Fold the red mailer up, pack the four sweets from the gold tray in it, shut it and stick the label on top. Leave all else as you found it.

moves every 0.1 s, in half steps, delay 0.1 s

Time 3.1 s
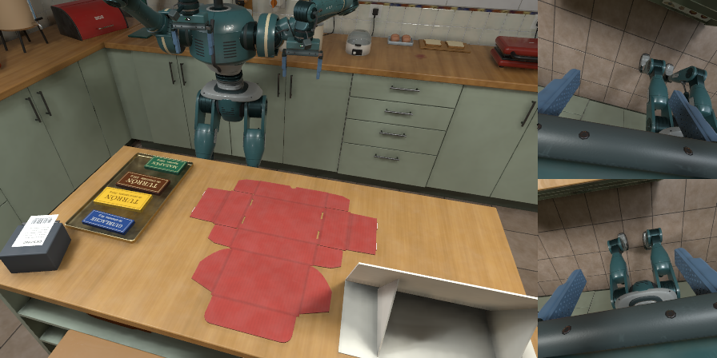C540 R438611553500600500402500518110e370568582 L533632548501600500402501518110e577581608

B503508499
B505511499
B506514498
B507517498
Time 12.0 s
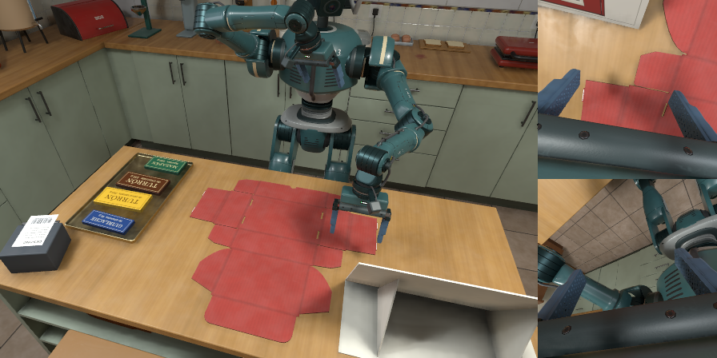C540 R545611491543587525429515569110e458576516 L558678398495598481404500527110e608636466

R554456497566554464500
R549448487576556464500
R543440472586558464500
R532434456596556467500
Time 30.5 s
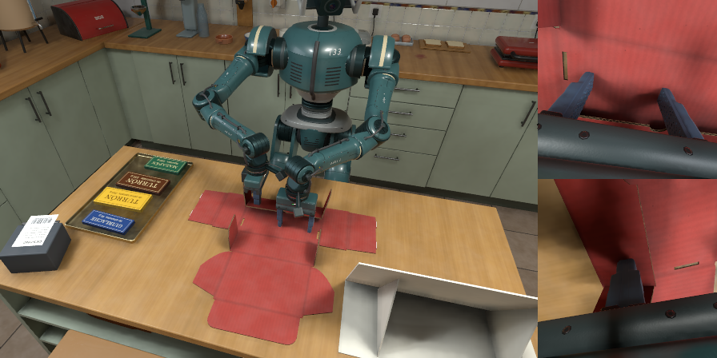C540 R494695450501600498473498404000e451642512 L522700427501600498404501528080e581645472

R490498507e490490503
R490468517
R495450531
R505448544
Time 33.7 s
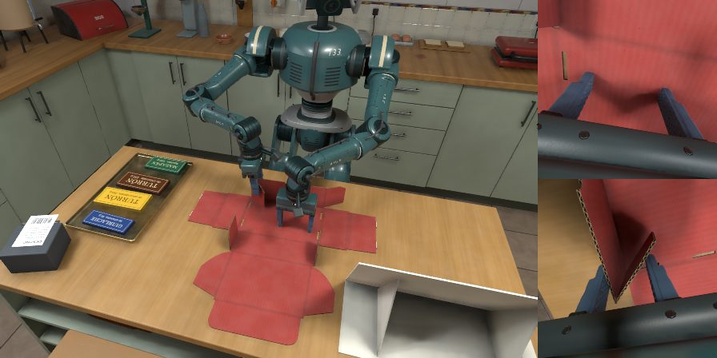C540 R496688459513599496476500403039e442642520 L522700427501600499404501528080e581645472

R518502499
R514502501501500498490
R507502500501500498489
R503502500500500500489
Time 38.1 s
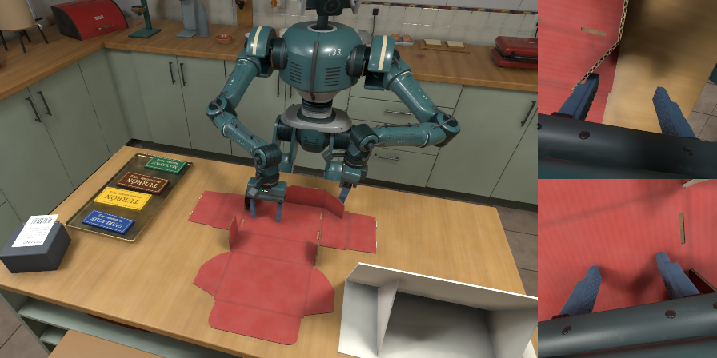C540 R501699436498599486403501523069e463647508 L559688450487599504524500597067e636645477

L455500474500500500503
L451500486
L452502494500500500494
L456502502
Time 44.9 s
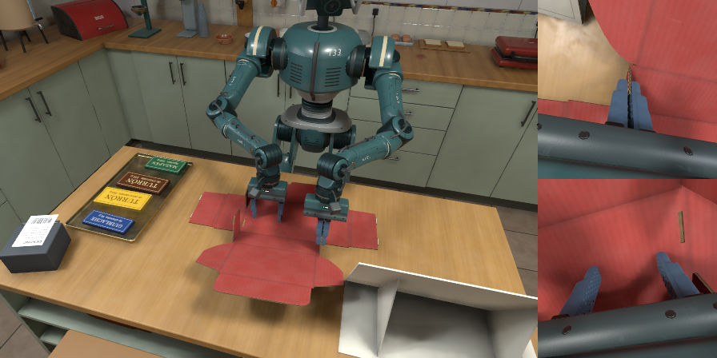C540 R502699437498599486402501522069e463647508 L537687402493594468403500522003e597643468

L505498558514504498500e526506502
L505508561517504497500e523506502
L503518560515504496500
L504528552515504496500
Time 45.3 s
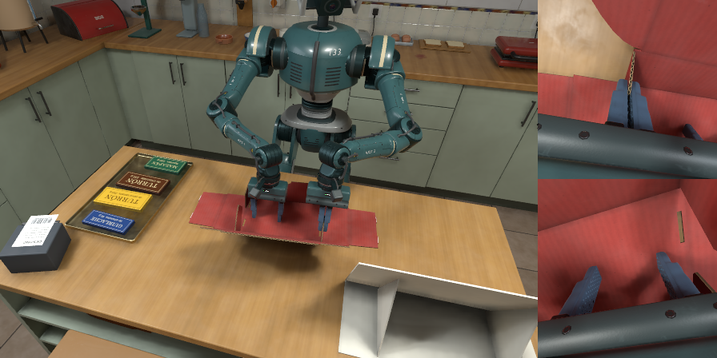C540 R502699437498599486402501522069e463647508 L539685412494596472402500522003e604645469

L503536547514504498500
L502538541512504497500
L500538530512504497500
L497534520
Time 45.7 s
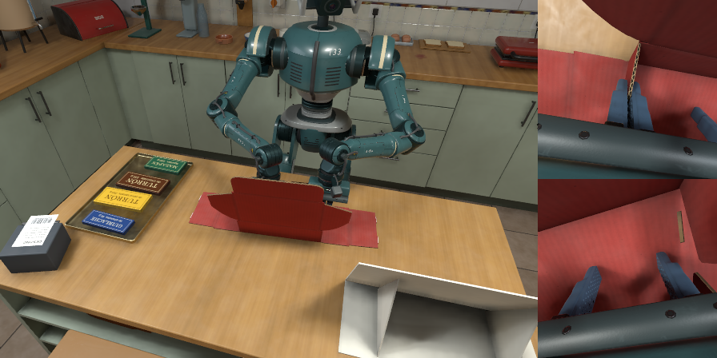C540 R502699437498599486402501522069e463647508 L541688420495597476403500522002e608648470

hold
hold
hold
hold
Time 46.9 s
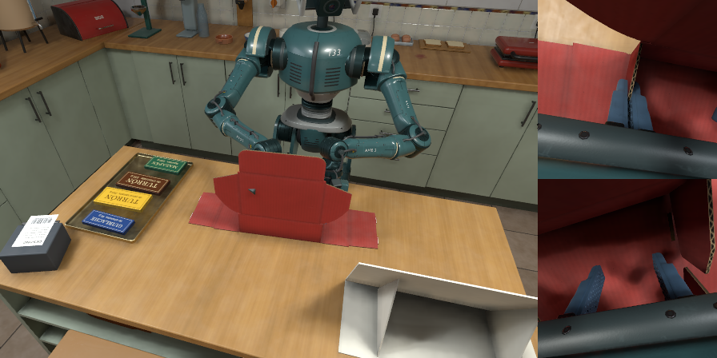C540 R500695436497599486403500523060e462645507 L541691423492592462403501523002e614653473

R486406502506498499460e489450487
R464424508506498499460e474456498
R438448514506498499467
R409476520508498499500
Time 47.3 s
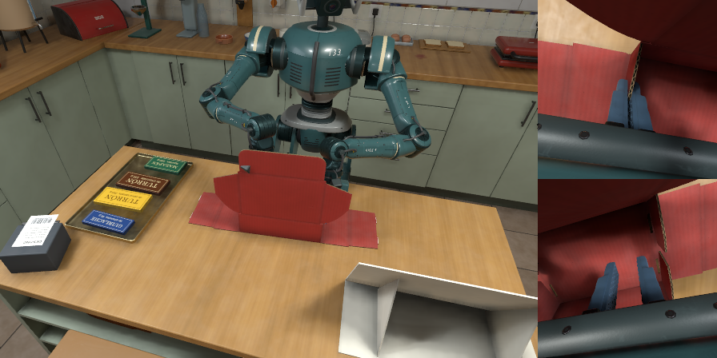C540 R495674438498600490402500522020e459636506 L541691423492592462403501523002e614653473

R391496524
R379512526506498499500
R378522524507498498500
R382530522508498499500
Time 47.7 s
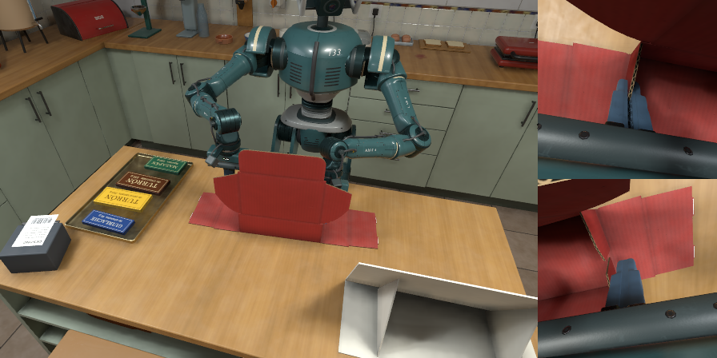C540 R474673443499600494402500520000e446635513 L541691423492592462403501523002e614653473

R385536522507498500500
R397540519506498499500e468500534
R414544516
R437546511
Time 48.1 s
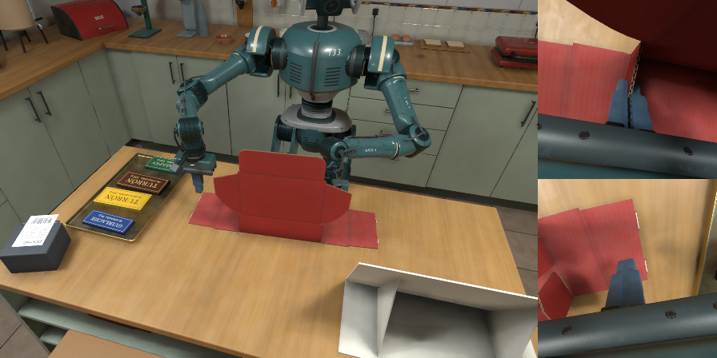C540 R448681448500600499402500519000e438635521 L541691423492592462403501523002e614652473

R461544506502500501500
R482528501
hold
hold
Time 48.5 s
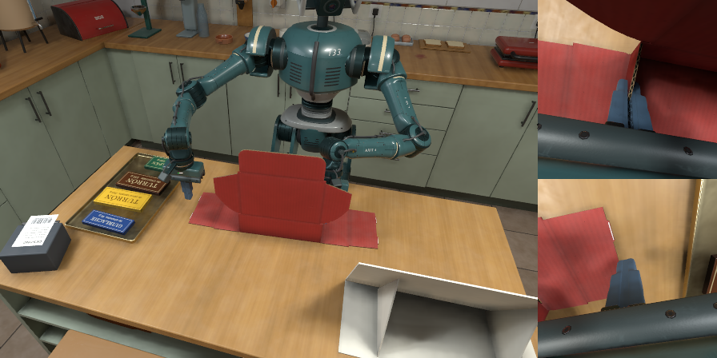C540 R440689449500600500402500519000e436638524 L541691423492592462403501523002e614652473

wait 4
R500502497
hold
hold
R501500498
R501504498
R500528497
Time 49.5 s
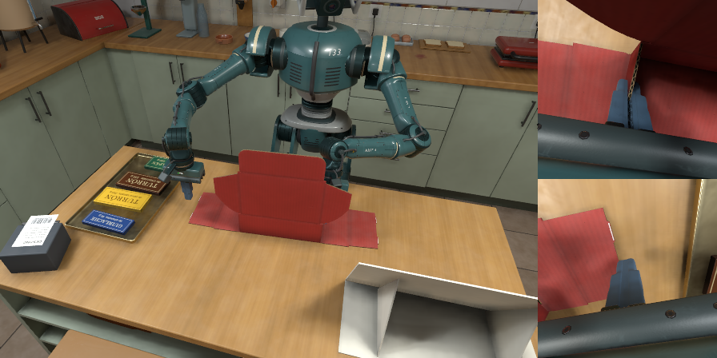C540 R440689449500600500402500519000e436638524 L541691423492592462403501523002e614652473

R498552496
R498554496 L500510497503500500500
R498544496
R500530497 L500512497503500500500
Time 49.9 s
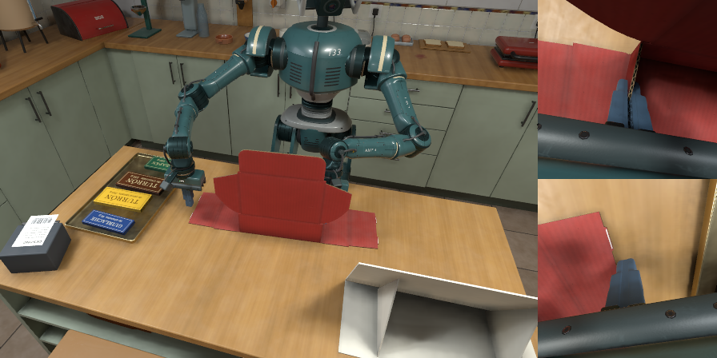C540 R440697448500600500402500519000e438641523 L541691423492592462403501523002e614652473

R500520497 L500512497503500500500
hold
hold
R501506498
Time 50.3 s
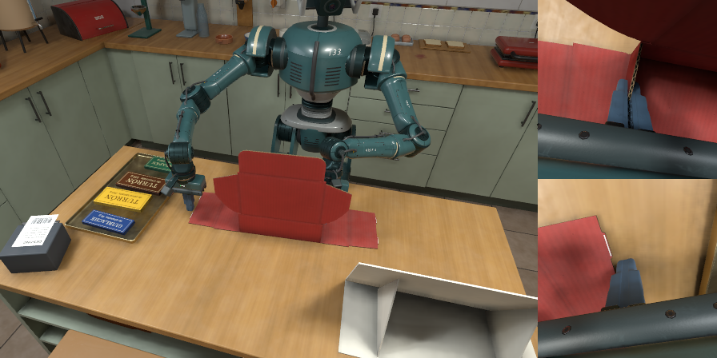C540 R440700448500600500402500519000e439642523 L541691423492592463403501523002e614652473

R504502498
R510502497 L500512497
R512502497
R512502497
R511502495
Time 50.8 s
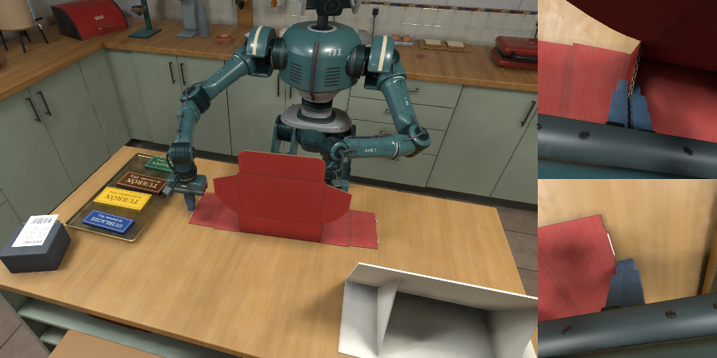C540 R441700448500600500402500519000e439642523 L541691423492592463403501523002e614652473

hold
hold
hold
R510496497
R511490495
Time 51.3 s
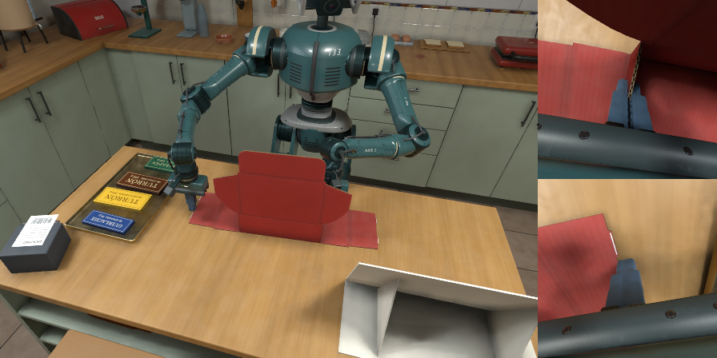C540 R442700448499600500402499519000e439642523 L541691423492592463403501523002e614652473

R509482494
R511478495
R514474495497500490500
R516472495496500482500
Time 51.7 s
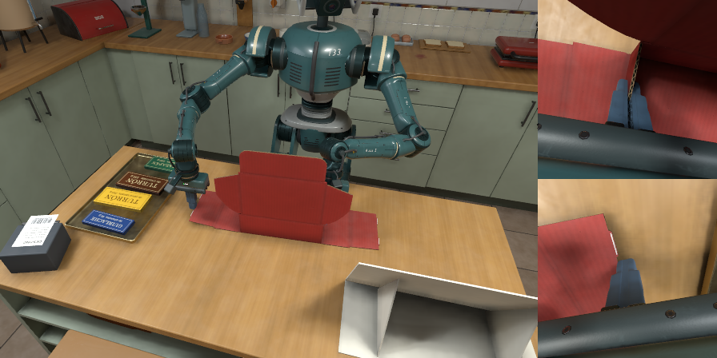C540 R443697448499600500402499519000e439641523 L542691423492592462402501522002e614652473

R520470493492498470500
R526470492492498460500
R534474490490500453500
R540480490491500448500
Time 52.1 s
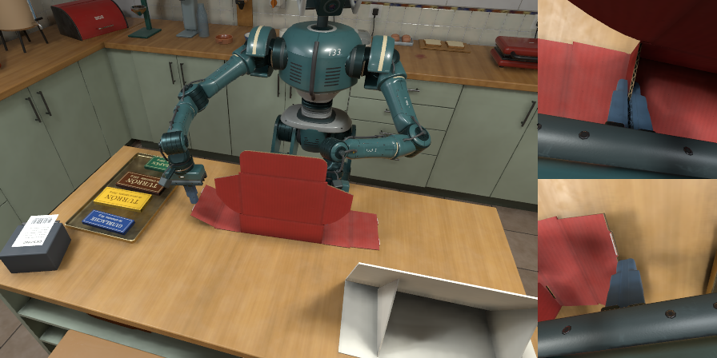C540 R445691447518598496403518519000e437641524 L542691422493592462402501522002e614652473

R543490489491500451500e502512504
R542500491492500457500
R524506495492500470500
R510514497496500482500
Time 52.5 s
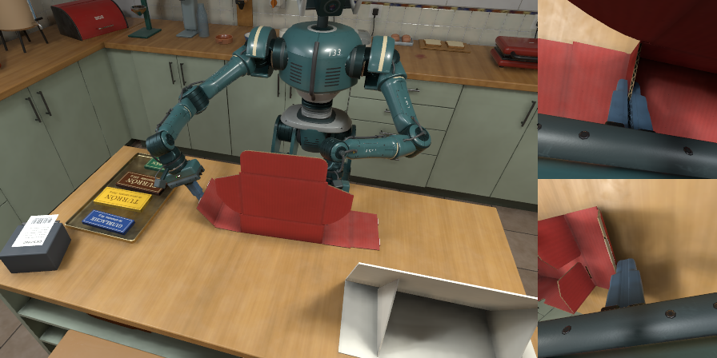C540 R452687446546588491413547517000e437643525 L542691422493592462402501522002e614652473

R512520497
R521518495501500498512
R522498494
R522476494500498500526
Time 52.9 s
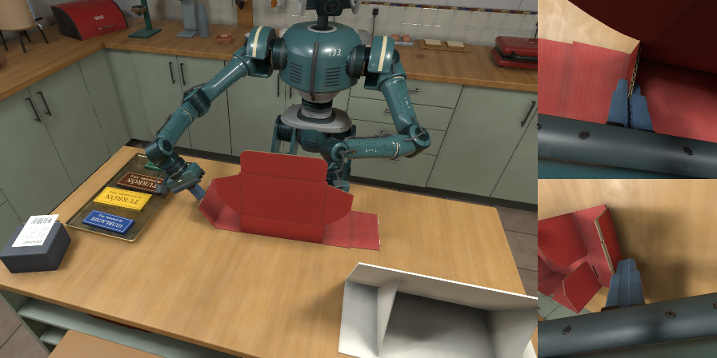C540 R456690445556582489419557516000e439646525 L542691422493592462402501521002e614652473

R529462491498498496500
R530462492498500496523
R537464490499500494500
R545468489499500494520
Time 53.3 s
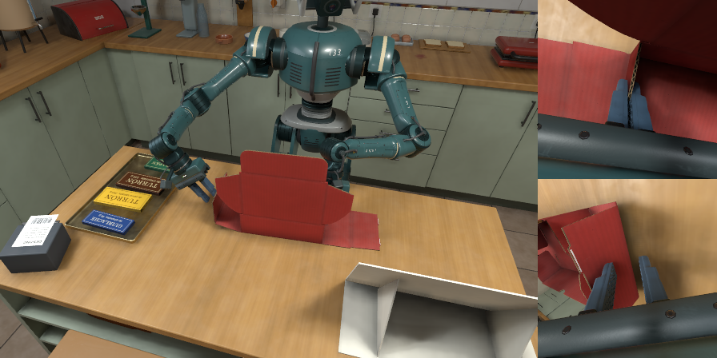C540 R461684444557581488420558515034e438645525 L542691422493592462402501521002e614652473

R553478489
R555488489500500497518
R559498487
R565502486501500498496
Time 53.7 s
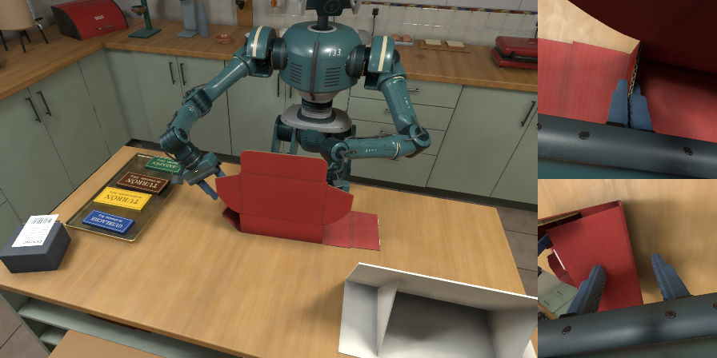C540 R471678442560579488422561515062e440645523 L542691422493592462402501522002e614652473

R571504485500500503500e520502483
R571506485501500508489
R547514487499500519500
R522520491497500528494
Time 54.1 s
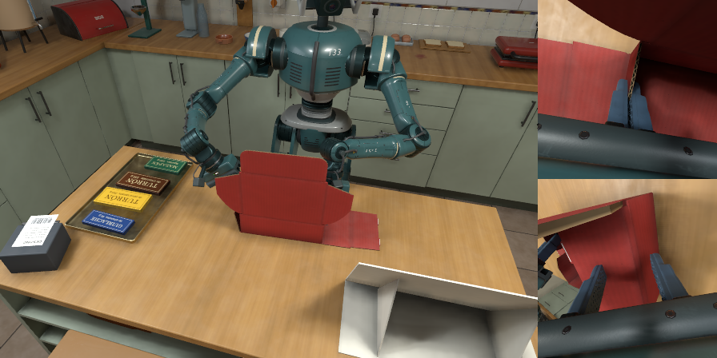C540 R486678439558581488421559515055e445646519 L542691422493592462402501522002e614652473

R504522495491502536500
R495524496488504543493
R492524494484506548500
R490522493482506549492
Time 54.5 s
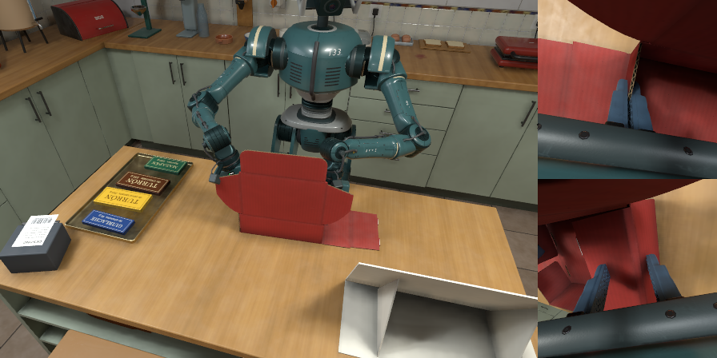C540 R489682438540590484410542513046e446645518 L542691422492592462402501522002e614652473

R488522493478508546500
R485520494476508539490
R484520495478508531500
R486520495481508523490
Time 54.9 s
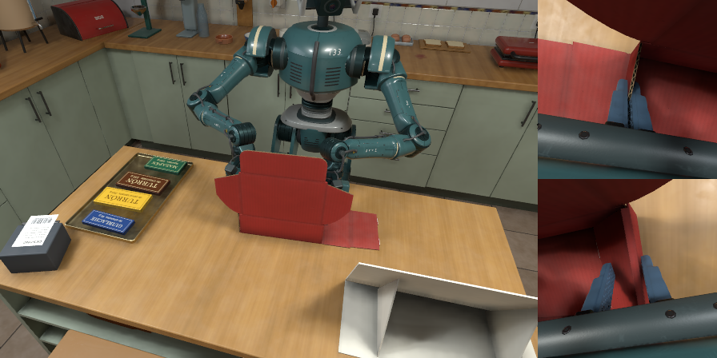C540 R487686437503594467402509516030e445644518 L542691422492592462402501522002e614652473

R488528496489506515500
R491538498498502506491
R490546500
R489550502
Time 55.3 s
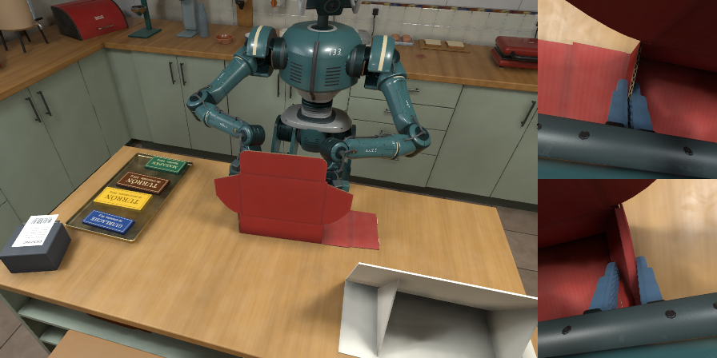C540 R486687437492590457402501519022e445646519 L542691422492592462402501522002e614652473

R489546502
R490534503503502502490
R490524503503500502480
hold
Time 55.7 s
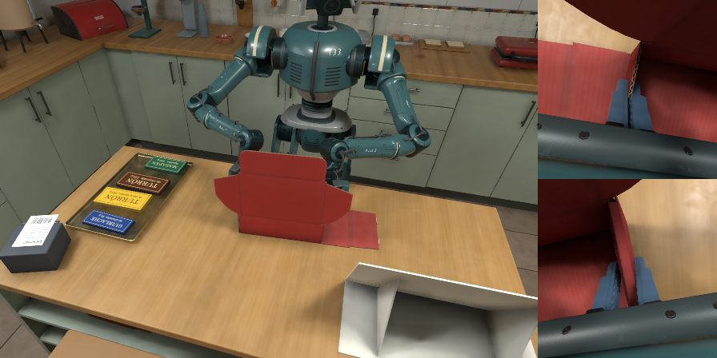C540 R485691437493590457402501519017e444647520 L542691423492592462402501522002e614652473

R496518502
Re501496496
R499516502
R499514502
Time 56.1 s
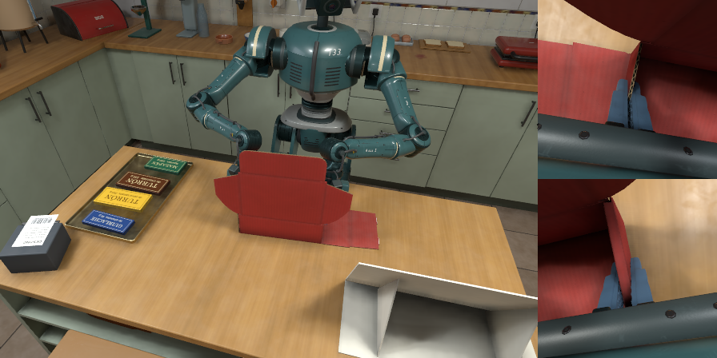C540 R484692437493590457402501518010e444647521 L542691423492592462402501522002e614652473

hold
hold
R499522502503502502506
R499530502
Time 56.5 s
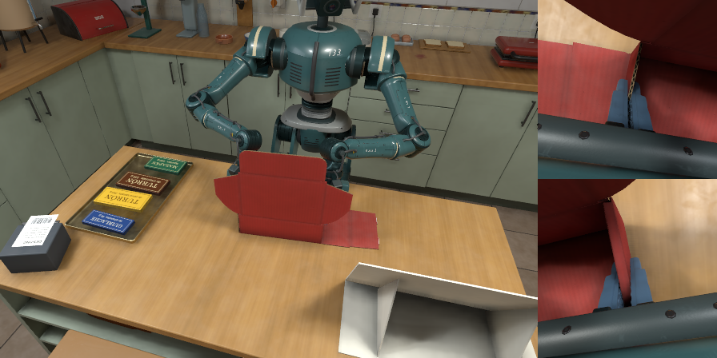C540 R484692437493590457402501518009e443646521 L542691423492592462402501522002e614652473

R499536502
R500540500
R499540502
R499538502
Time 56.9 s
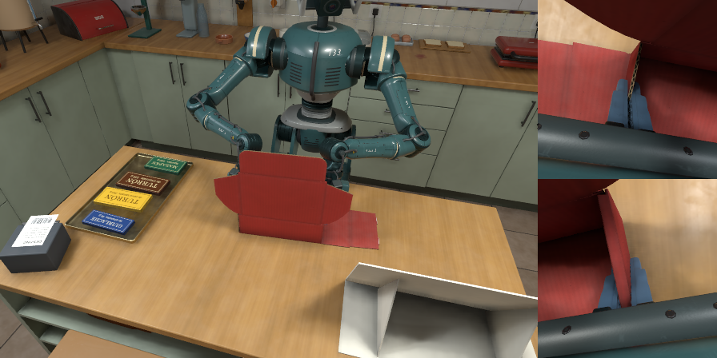C540 R484695437493590457402501518009e444648521 L542691423492592462402501522002e614652473

R499546502
R499552502
hold
R497548500
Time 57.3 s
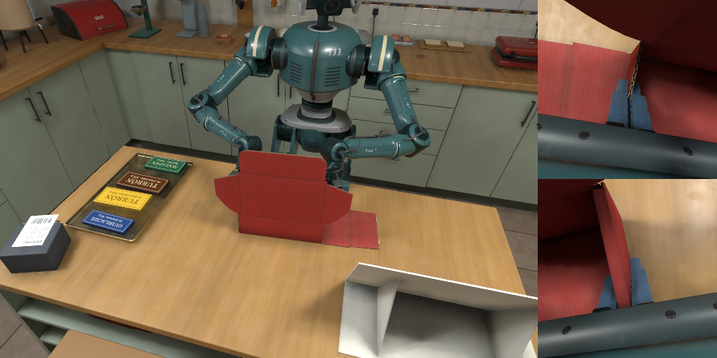C540 R484697437493591458402501519009e445649521 L542691423492592462403501522002e614652473

hold
R498548499
hold
hold
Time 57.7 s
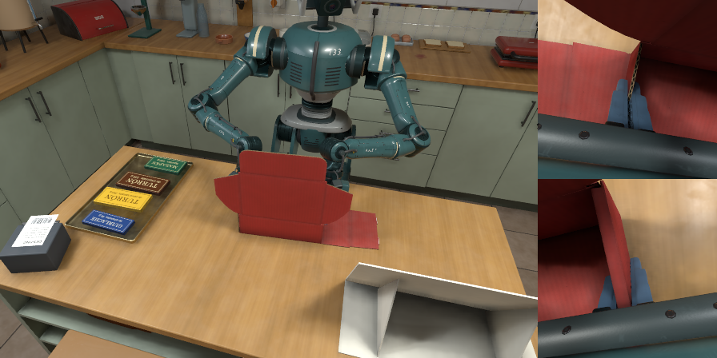C540 R484697437493591459402501519009e445649521 L542691423492592462403501522002e614652473

hold
hold
R498546499
hold
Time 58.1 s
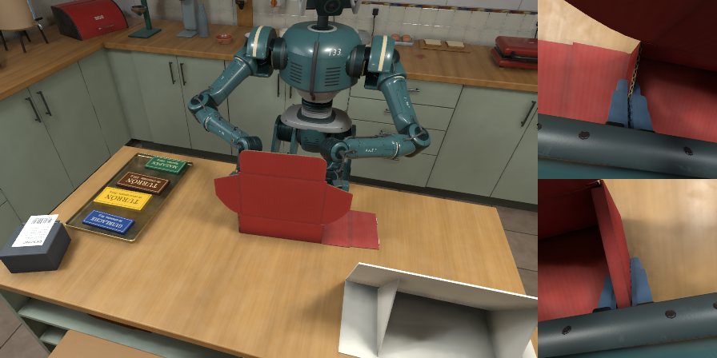C540 R484697437493591459402501519009e445649521 L542691423492592462402501522002e614653473

R498538499498500503490
R500516497
R500498497
R501494496 L498510499
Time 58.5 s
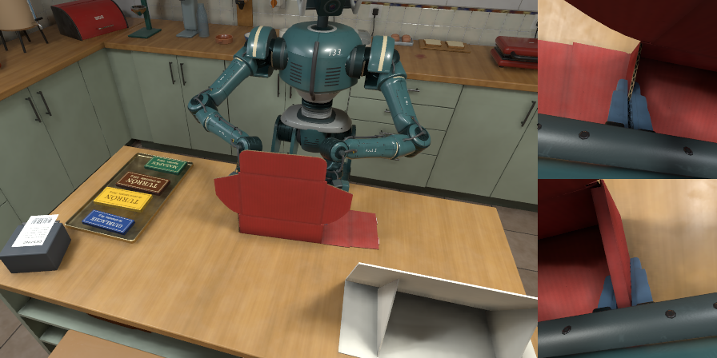C540 R484697437493591459402501519009e445649521 L542691423492592462402501522002e614653473

R501494496 L500510497506502499500
hold
L500510497
L498510499503500500500
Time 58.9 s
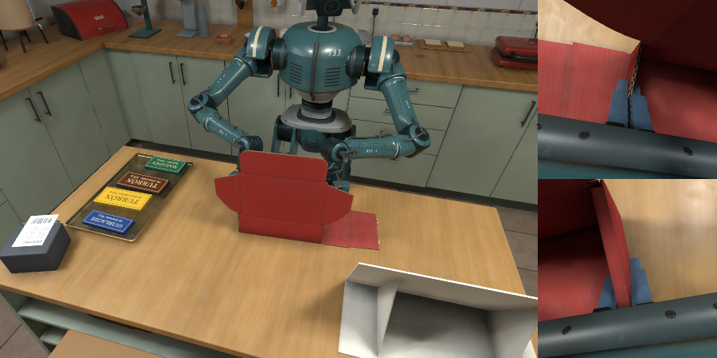C540 R485697437492591460402500519009e445649520 L542691422492593463403500522002e614652473

hold
hold
R500506497497500500506
R500512497
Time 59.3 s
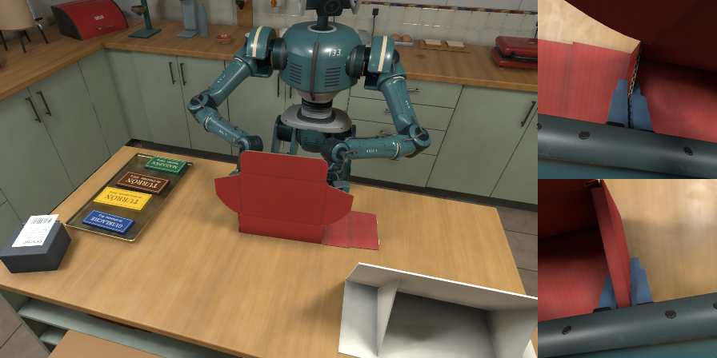C540 R485696437492591460402500519009e445648520 L542691422492593463402500522002e614652473

R500520497
R498528499498500503506
R498540499
R498550499
